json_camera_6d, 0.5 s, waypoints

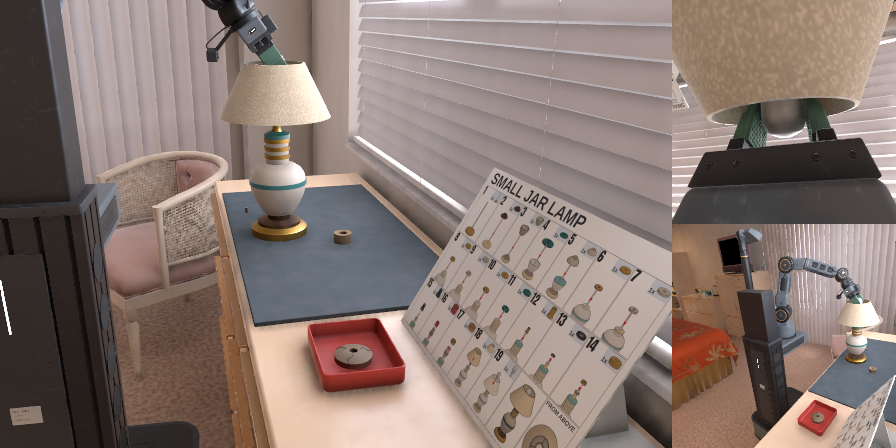R -130 -345 1303, 56 74 36, -18 -32 93, 44. Base. Camera 498, 0 -94 -33
{"arm": {"position": [-0.130, -0.345, 1.303], "rotation": [-0.805, 0.592, 0.045, -0.181, -0.318, 0.931], "gripper": 0.044}, "base": [0.000, 0.000, 0.000]}

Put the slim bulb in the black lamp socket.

{"arm": {"position": [-0.131, -0.344, 1.304], "rotation": [-0.812, 0.496, 0.307, 0.153, -0.327, 0.933], "gripper": 0.040}, "base": [-0.001, 0.000, 0.001]}
